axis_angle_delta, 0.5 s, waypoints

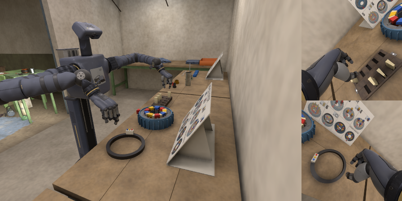R 449 -350 167, 0 0 -100, 100 0 0, 18, tips 15 23 124, 15 70 126, 7 44 74, -10 41 66, -21 39 59. L 507 338 135, 4 -2 -100, -96 28 -4, 18, tips 15 -24 125, 15 -70 126, 6 -43 74, -10 -40 66, -21 -39 60. Base. Camera 861 -870 505, -36 86 -36, 93 37 -4

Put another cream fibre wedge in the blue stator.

right position: 0.0 0.0 0.0; gripper: 1.8; thumb: 0.0 0.1 0.0; index: 0.0 -0.1 0.0; middle: 0.0 0.0 0.0; ring: 0.0 0.0 -0.1; little: 0.0 0.0 -0.1
left position: 0.2 5.8 -3.4; rotation: 0.03 0.00 1.00 15.2; gripper: 1.7; thumb: 0.0 0.0 0.0; index: 0.0 0.0 0.0; middle: 0.0 0.0 0.1; ring: 0.0 0.0 0.0; little: 0.1 0.0 -0.1
base: 0.0 0.0 0.0
